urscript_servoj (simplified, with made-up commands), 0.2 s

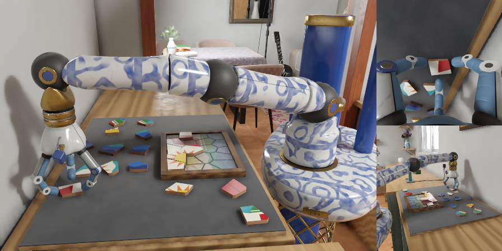R joints 34 70 -58 29 54 93 22, 505 -468 31, 1 0 -100, 17 -99 0, 54, tips 0 -35 136, 30 17 137, -31 18 136. Torso joints 469. Base. Camera 941 0 407, -85 -37 -37, -39 92 0
servoj([0.5990, 1.2297, -1.0170, 0.5040, 0.9397, 1.6178, 0.3822])
rq_move(158)
set_thumb([0.000, -0.035, 0.136])
set_index([0.030, 0.017, 0.137])
set_middle([-0.031, 0.018, 0.136])
set_torso([0.469])
set_base([0.000, 0.000, 0.0000])

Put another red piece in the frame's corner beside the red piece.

servoj([0.5828, 1.2243, -1.0179, 0.5443, 0.9366, 1.5991, 0.3651])
rq_move(157)
